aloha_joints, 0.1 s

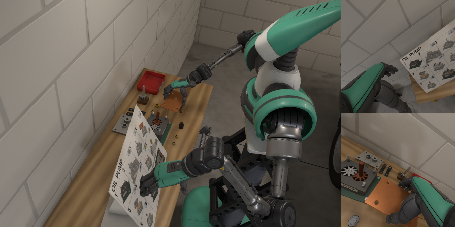R joints 5 71 -34 135 18 -68 83, 373 -237 92, 5 12 -99, 95 -30 2, 83, tips 16 -1 125, 21 97 126, 4 97 125, -12 97 122, -28 93 108. L joints 2 57 41 118 66 -101 4, 373 465 342, 0 0 -100, -100 0 0, 96, tips 15 12 123, 21 -106 124, 4 -106 125, -13 -107 122, -28 -104 102. Torso joints 370. Base. Camera 390 1023 1132, 0 -74 -67, -99 -9 11
[0.030, 0.988, 0.717, 2.053, 1.156, -1.767, 0.068, 1.00, 0.015, 0.012, 0.123, 0.021, -0.106, 0.124, 0.004, -0.106, 0.125, -0.013, -0.107, 0.122, -0.028, -0.104, 0.102, 0.081, 1.239, -0.599, 2.365, 0.322, -1.179, 1.452, 0.87, 0.016, -0.001, 0.125, 0.021, 0.097, 0.126, 0.004, 0.097, 0.125, -0.012, 0.097, 0.122, -0.028, 0.093, 0.108, 0.370, 0.000, 0.000, 0.000]

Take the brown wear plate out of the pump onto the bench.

[0.030, 0.988, 0.719, 2.053, 1.156, -1.768, 0.067, 1.00, 0.015, 0.012, 0.123, 0.021, -0.106, 0.124, 0.004, -0.106, 0.125, -0.013, -0.107, 0.122, -0.028, -0.104, 0.102, -0.063, 1.375, -0.603, 2.324, 0.209, -1.008, 1.614, 0.71, 0.018, 0.051, 0.116, 0.021, 0.069, 0.127, 0.005, 0.082, 0.124, -0.013, 0.090, 0.123, -0.028, 0.093, 0.108, 0.369, 0.000, 0.000, 0.000]
